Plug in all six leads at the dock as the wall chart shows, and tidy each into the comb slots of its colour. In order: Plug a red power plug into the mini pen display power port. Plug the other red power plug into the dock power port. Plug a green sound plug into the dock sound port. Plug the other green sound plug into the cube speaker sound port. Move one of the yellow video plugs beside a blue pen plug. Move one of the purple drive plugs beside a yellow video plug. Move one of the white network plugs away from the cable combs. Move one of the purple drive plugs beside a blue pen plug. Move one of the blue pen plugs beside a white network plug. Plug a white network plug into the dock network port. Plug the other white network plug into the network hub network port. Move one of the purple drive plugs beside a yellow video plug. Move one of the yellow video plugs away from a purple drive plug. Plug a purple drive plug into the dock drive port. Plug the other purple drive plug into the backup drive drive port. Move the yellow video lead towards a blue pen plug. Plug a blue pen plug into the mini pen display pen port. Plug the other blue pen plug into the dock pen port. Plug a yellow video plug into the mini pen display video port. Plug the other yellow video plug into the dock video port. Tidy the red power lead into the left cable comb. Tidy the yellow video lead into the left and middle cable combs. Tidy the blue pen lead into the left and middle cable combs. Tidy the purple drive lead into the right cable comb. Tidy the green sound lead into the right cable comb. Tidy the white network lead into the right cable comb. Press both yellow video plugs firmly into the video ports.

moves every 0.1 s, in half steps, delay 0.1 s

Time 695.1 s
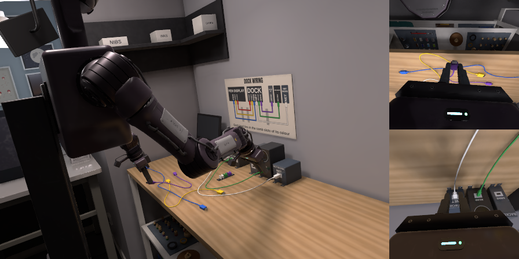C513 R555620513545585525451500587020e490561418 L428619531525596510461500592017e334539523

L482502545500536500500
L482502547500536500500
L482504545500536500500
L484504544502534500500
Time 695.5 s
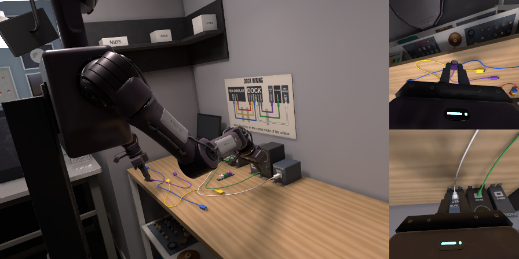C513 R555620513545585525451500587020e490561418 L424620542527596502489501599017e334532529

L484504546502536500500
L486506546500536502500
L492510547500536500500
L498514547500536500500
